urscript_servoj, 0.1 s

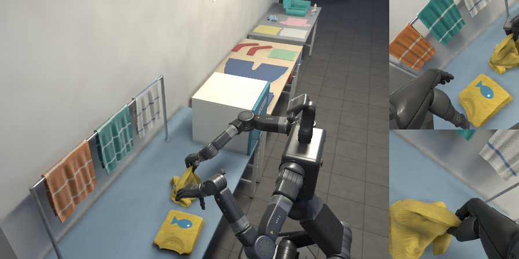R joints 88 2 -98 73 -134 76 -91, 583 63 119, 7 -1 -100, 99 -15 7, 3, tips 15 35 126, 22 52 126, 4 53 127, -12 47 122, -28 49 109. L joints 15 70 22 118 74 -88 15, 408 424 296, 11 -1 -99, -99 11 -11, 96, tips 15 12 123, 21 -106 124, 4 -106 125, -13 -107 122, -28 -104 102. Torso joints 288. Base. Camera -47 1368 1439, 34 -74 -58, -91 -41 -2
servoj([1.5318, 0.0322, -1.7131, 1.2722, -2.3374, 1.3337, -1.5901]) # right
rq_move(248) # right
set_thumb([0.015, 0.035, 0.126]) # right
set_index([0.022, 0.052, 0.126]) # right
set_middle([0.004, 0.053, 0.127]) # right
set_ring([-0.012, 0.047, 0.122]) # right
set_little([-0.028, 0.049, 0.109]) # right
servoj([0.2640, 1.2235, 0.3765, 2.0654, 1.2909, -1.5324, 0.2627]) # left
rq_move(0) # left
set_thumb([0.015, 0.012, 0.123]) # left
set_index([0.021, -0.106, 0.124]) # left
set_middle([0.004, -0.106, 0.125]) # left
set_ring([-0.013, -0.107, 0.122]) # left
set_little([-0.028, -0.104, 0.102]) # left
set_torso([0.288])
set_base([0.000, 0.000, 0.0000])

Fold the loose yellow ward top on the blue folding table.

servoj([1.5912, 0.0591, -1.6986, 1.3449, -2.3355, 1.3647, -1.5908]) # right
rq_move(255) # right
set_thumb([0.022, 0.085, 0.096]) # right
set_index([0.018, 0.024, 0.111]) # right
set_middle([0.005, 0.035, 0.117]) # right
servoj([0.2301, 1.1590, 0.4225, 2.0964, 1.2806, -1.5044, 0.2126]) # left
set_base([0.000, 0.000, 0.0003])
